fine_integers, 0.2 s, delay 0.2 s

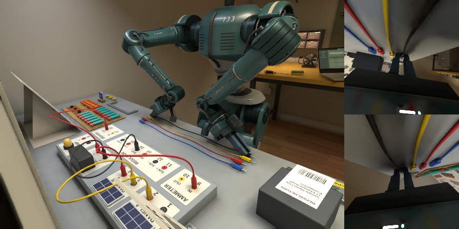R 319 -225 15, 5 -77 -63, 100 6 1, 12. L 324 269 16, 2 77 -64, -100 3 0, 12. Base. Camera 860 531 397, -61 -69 -39, -73 68 -7
31865,-22520,1539,16309,17350,-7686,1219,32446,26950,1624,-16742,17144,7819,1219,0,0,0

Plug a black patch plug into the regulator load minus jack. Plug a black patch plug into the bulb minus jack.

33952,-22414,6473,16726,17259,-7702,24,33895,25034,6535,-17183,17151,7753,3,3,-2,0
